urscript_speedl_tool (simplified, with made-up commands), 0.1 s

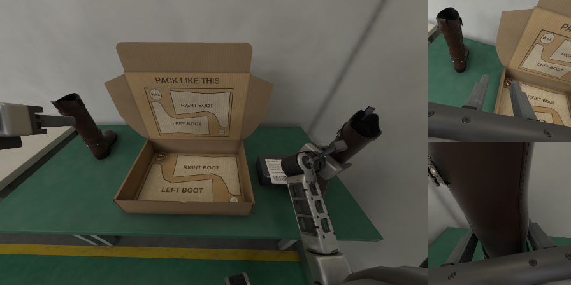R 413 363 330, 89 25 38, 38 5 -93, 71. L -347 177 266, -3 56 83, 100 0 4, 37. Base. Head -12 42. Camera 525, 0 67 74, 100 0 0

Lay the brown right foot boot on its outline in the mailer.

right: speedl(in_tool([-0.054, 0.011, 0.011, -0.15, -0.04, -0.03]), a=5)
right: rq_move(113)
left: speedl(in_tool([0.000, 0.000, 0.000, 0.00, 0.00, 0.00]), a=5)
left: rq_move(170)
set_base([0.000, 0.000, 0.00])
set_head([0.00, 0.00])
